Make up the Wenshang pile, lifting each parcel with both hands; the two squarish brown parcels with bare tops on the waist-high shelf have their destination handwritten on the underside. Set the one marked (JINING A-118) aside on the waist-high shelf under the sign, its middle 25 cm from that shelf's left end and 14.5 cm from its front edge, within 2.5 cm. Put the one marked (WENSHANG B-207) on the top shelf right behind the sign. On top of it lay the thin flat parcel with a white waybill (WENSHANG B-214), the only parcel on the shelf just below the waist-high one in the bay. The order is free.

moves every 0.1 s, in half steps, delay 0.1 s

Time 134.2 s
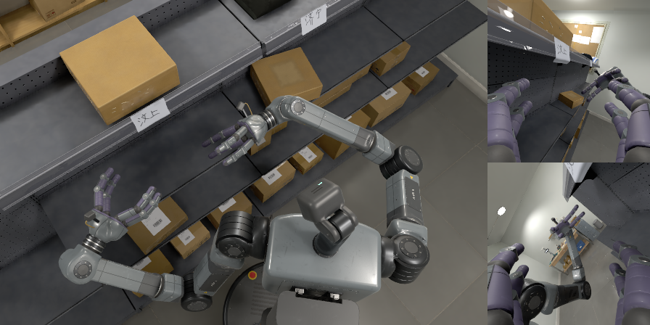C564 R483788400418506443470580551151t522412676i522587676m478587676r478412676e636810400 L423784371546493589585473454139t522579676i522421676m478421676r478579676e470861306

R484604504500498494500 L475592516480500472500e543492445
R487602503506496493500 L478594513477500476500e532492456
R487600501514496495500 L479594511475498477500e524494471
R489602501522496495500 L479598511472498479500e519492474
R489602501528498495500 L482600508471498483500e515478450
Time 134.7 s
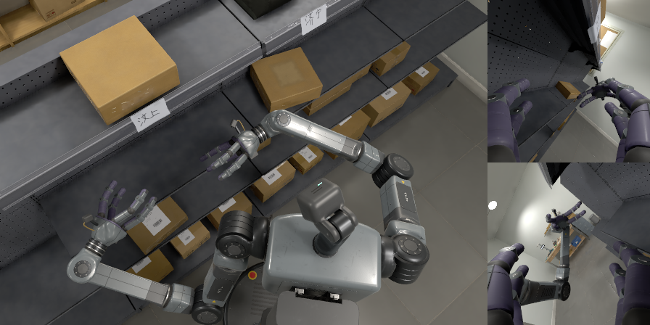C564 R480815400420512441471578555151t522412676i522587676m478587676r478412676e632818398 L417808374545500589576447462139t522579676i522421676m478421676r478579676e478860297

R488600497531500493500 L485600500472498489500e513470439
R485598492532504496500 L486598488472498495500e511476455
R482598489533508498500 L487596478477496500500e513484472
R480600491531512501500 L486596474482496508500e516476461
R476598490528518505500 L488592466486496513500e518472455
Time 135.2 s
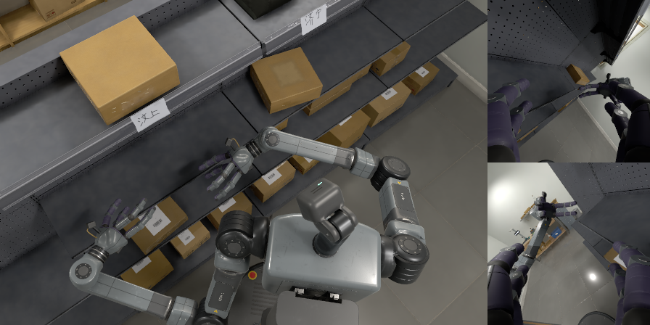C564 R475843399419531450475559577151t522412676i522587676m478587676r478412676e631820397 L413836372543518588572434478139t522579676i522421676m478421676r478579676e481855286

R474596487523522508500 L488588456490496516500e522482468
R475586485516524508500 L489578452496498517500
R474576487510524509500 L490564456499498518500
R478560490506520510500 L490550465500498515500
R484544492504516509500 L494538474500498510500
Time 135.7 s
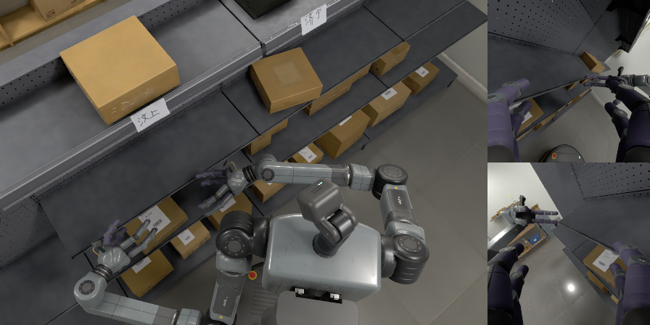C564 R468867397409531472488545589151t522412676i522588676m478587676r478412676e633828393 L409858360537528588582445483139t522579676i522421676m478421676r478579676e487851280

R491526496503510505500 L496522484500500508500
R496510499 L500508494
hold
hold
hold
R500502500 L500500500
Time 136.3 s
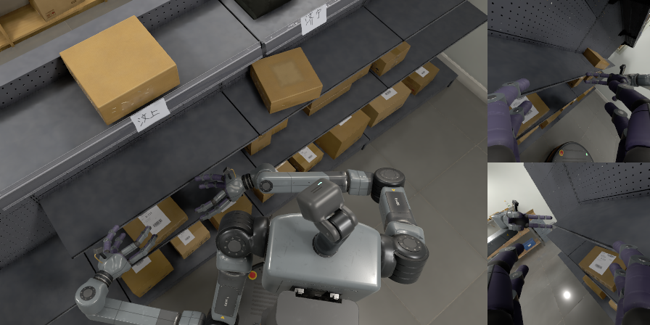C564 R466872396407528478491543590151t522412676i522588676m478587676r478412676e632831391 L409862358536529589584449483139t522579676i522421676m478421676r478579676e489851279

R500508500e501506502 L500508500e500508500
R500516498e501514502 L500516500e500518500
R502524500e502524500 L500524500e500528500
R502532500e502532500 L500530500e500534500
R500540500e500540500 L500540500e500540500
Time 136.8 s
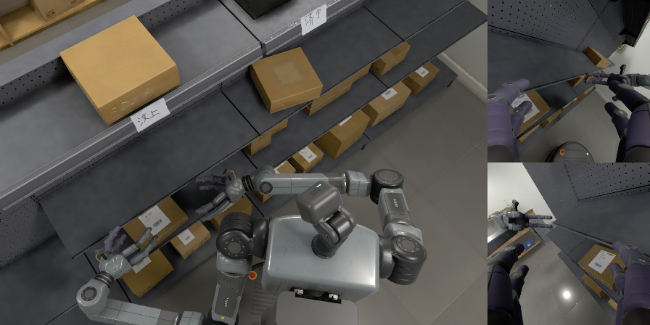C564 R466876396407529478491543590151t522412676i522588676m478587676r478412676e632834392 L409867358536530588584449483139t522579676i522421676m478421676r478579676e489855279

R500544500e499546498 L500546500e502542500
R500552500e500550494 L500552500e501542502
R500548500e499546496 L500546500e502540500
R500540500e500540500 L502540500e502540500
R500536500e501538502 L502538500e500540500
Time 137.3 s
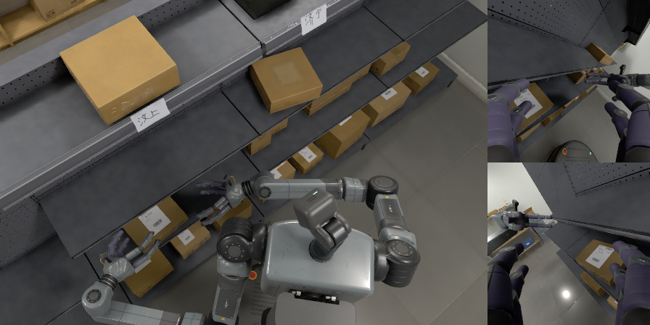C564 R466889396407528478491543590151t522412676i522588676m478587676r478412676e632846391 L409880358536529589584449483139t522579676i522421676m478421676r478579676e489866280

R500538500e502540500 L500540500e500540500
R500540500e500540500 L500540500e500540500
R500540500e502540500 L500538500e500540500
R500542500e502540500 L500540500e500540500
R502540500e502540500 L500538500e500540500
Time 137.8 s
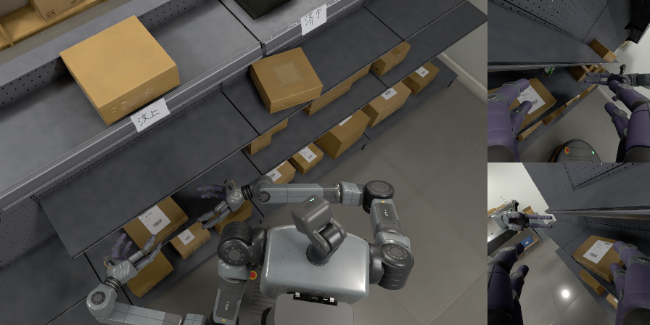C564 R466900396407529478491543590151t522412676i522587676m478587676r478412676e632857391 L409891358536529589584449483139t522579676i522421676m478421676r478579676e489877280

R502540500e502540500 L500540500e500540500
R500540500e500540500 L500540500e500540500
R500538500e500540500 L500538498e502540500
R500536498e502538500 L500536500e502540500
R500540500e500540500 L502540500e500540498
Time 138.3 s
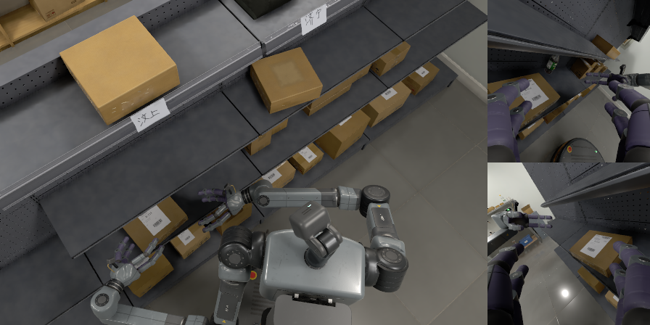C564 R466911396407529478491543590151t522412676i522588676m478587676r478412676e632869391 L409902358536529589584449483139t522579676i522421676m478421676r478579676e489888280

R500544500e500542500 L502544500e500540498
R500540500e500540500 L500540500e500542500
R500538500e502540500 L500540500e500542500
R502540500e502540500 L500540500e500542500
R502542500e502540500 L500540498e500542500
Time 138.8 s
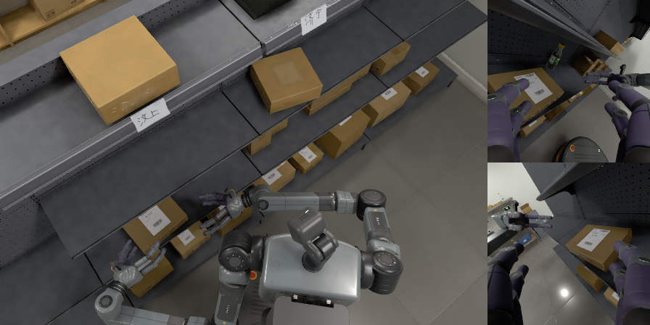C564 R466923396407529478491543590151t522412676i522587676m478587676r478412676e632880391 L409913358536529588584449483139t522579676i522421676m478421676r478579676e489900279

R500542500e500542500 L500542500e500542500
R500542500e500544500 L500542500e500542500
R500540500e500542500 L500540500e500542500
R500540500e500540500 L500540500e500540500
R500540498e500540500 L500540500e500540500
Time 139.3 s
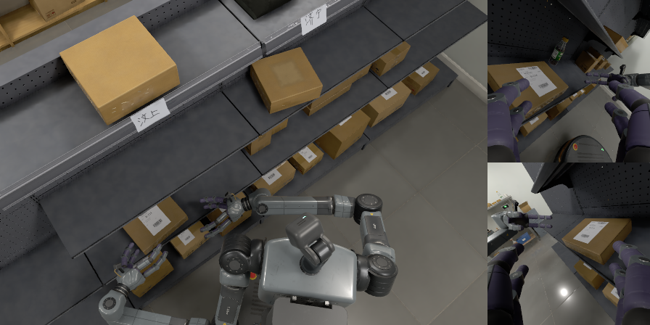C564 R466934396407529478491543590151t522412676i522588676m478587676r478412676e632892391 L409925358536529589584449483139t522579676i522421676m478421676r478579676e489912279

R500540498e500540500 L500540500e500540500
R500536500e501538502 L500536500e500540500
R500530500e501532504 L500530500e500540498
R500522500e503524505 L502522500e500532498
R500514500e501514502 L502512500e500518498
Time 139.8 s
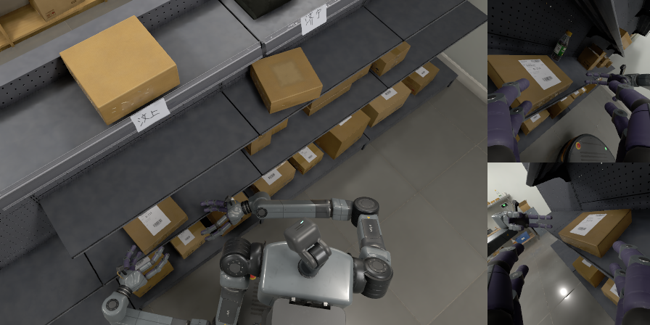C564 R466944396407529478491543590151t522412676i522588676m478587676r478412676e632902391 L409935358536529589584449483139t522579676i522421676m478421676r478579676e489923279

Re500506500 L500506498
hold
hold
hold
R480514507500502500500 L490522508
R457526516502504500500 L478544513
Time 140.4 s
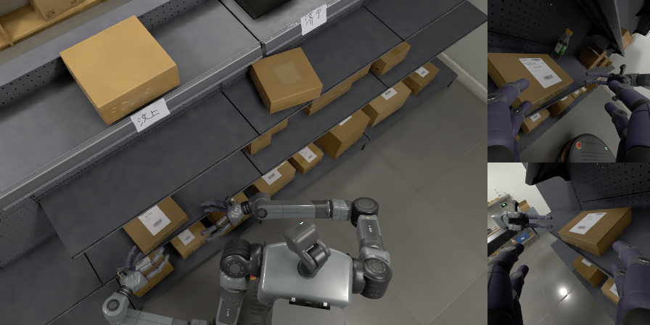C564 R465945397407529478492543590151t522412676i522588676m478587676r478412676e630905392 L408936358536530588584449483139t522579676i522421676m478421676r478579676e488925280

R437534519502504499500 L470558519500498498500
R427536521e420514497 L469564523
R424532516e416516489 L473558524
R427526513e418518483 L477548527498500501500
R431520514e422512481 L476534529
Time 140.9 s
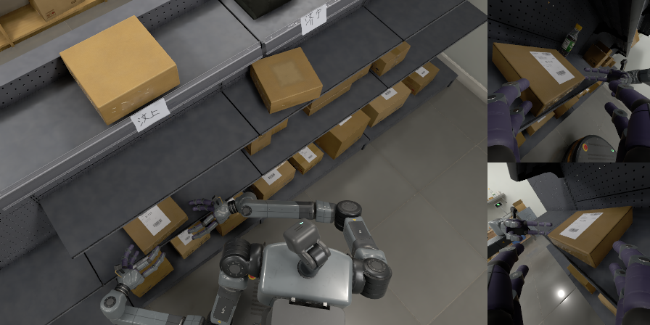C564 R447954401407529480493542591151t522412676i522588676m478587676r478412676e609911388 L401952364536529589584448483139t522579676i522421676m478421676r478579676e480928285

R438516517e427508480 L477524533
R450514518 L480516538
R462510519 L486510540
R478504513 L502504533
L516500527
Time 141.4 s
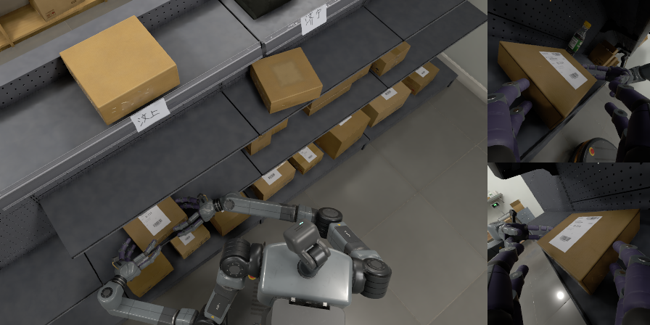C564 R433958406407529480493542591151t522412676i522588676m478587676r478412676e594912384 L396957373536529588584449483139t522579676i522421676m478421676r478579676e475929290

R500498500 L523498522
L525500523
L524500520m500504502
Ri500496502m500495501 L522502518i500506502m500507502
Ri500494503m500494502 L517502515i500509503m500509503
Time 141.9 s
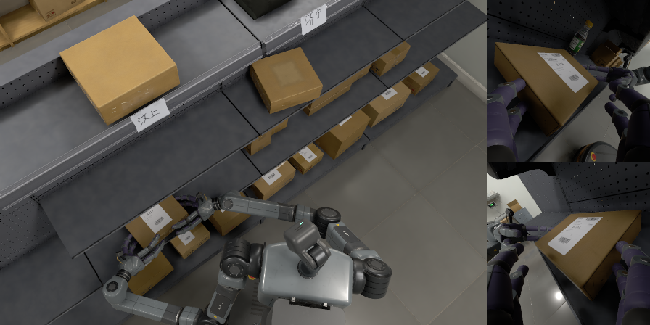C564 R433958407406530482495541591151t522412676i522592674m478592674r478412676e594912384 L399957378533531589585450486145t522579676i522415674m478415674r478579676e479930290

Ri500492504m500492503 Li500510504m500511503
Ri500490504m500490504 Li500512504m500512504
Ri500489504m500489504 L510502509i500513504m500513504
Ri500488505m500488505 Li500513504m500514504
Ri500487505m500487505 Li500514504m500514504
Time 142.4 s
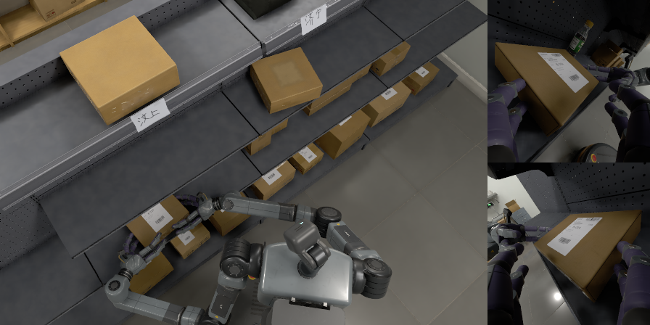C564 R433958408406530483496540591151t522412676i522593674m478593673r478412676e594911385 L400957379533531589586450486144t522579676i522416674m478416675r478579676e480931290

Ri500486505m500486505 Li500514504m500514504
Ri500485505m500485505 Li500514504m500515504
Ri500485505m500485506 Li500515504
Ri500485505m500485506 Lm500515503
Ri500485505m500485506 Lm500515503
